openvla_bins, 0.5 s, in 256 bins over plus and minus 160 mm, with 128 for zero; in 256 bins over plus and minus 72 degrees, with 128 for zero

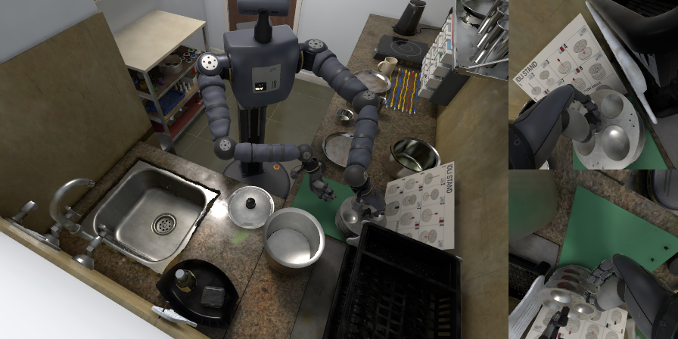R 318 115 1047, 75 63 -20, -17 46 87, 18, tips 15 30 124, 21 64 126, 4 63 125, -13 64 122, -28 66 109. L 426 169 963, -1 59 81, -97 -22 15, 14, tips 14 -31 124, 22 -52 123, 9 -67 124, -10 -43 56, -22 -42 51. Base. Camera 1028, 1 -59 -81

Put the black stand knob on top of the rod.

128 128 128 128 128 128 48 128 128 128 128 128 128 128 128 128 128 128 128 128 128 128 128 128 128 128 128 128 103 127 148 130 130 108 130 130 110 130 128 129 130 128 130 131 128 128 128
